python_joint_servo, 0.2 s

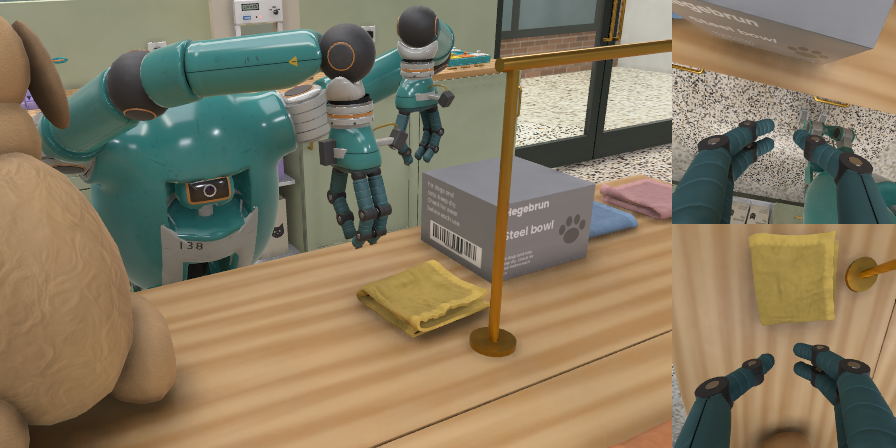R joints 145 19 -96 41 121 -93 46, 588 83 130, 6 2 -100, 99 9 6, 20, tips 0 -19 145, 12 18 146, -12 18 146. L joints 119 120 -60 131 -57 104 -36, 312 362 129, -1 1 -100, 17 -98 -1, 20, tips 0 19 145, 12 -18 147, -12 -18 147. Torso joints 362. Camera 1281 -290 463, -83 41 -38, 45 89 -3
right.servo_j([2.536, 0.329, -1.681, 0.716, 2.106, -1.621, 0.809])
right.gripper.move(0.020)
right.move_thumb(0.000, -0.019, 0.145)
right.move_index(0.012, 0.018, 0.146)
right.move_middle(-0.012, 0.018, 0.146)
left.servo_j([2.076, 2.092, -1.055, 2.285, -0.994, 1.808, -0.623])
left.gripper.move(0.020)
left.move_thumb(0.000, 0.019, 0.145)
left.move_index(0.012, -0.018, 0.147)
left.move_middle(-0.012, -0.018, 0.147)
torso.move(0.362)

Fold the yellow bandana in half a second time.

finish()
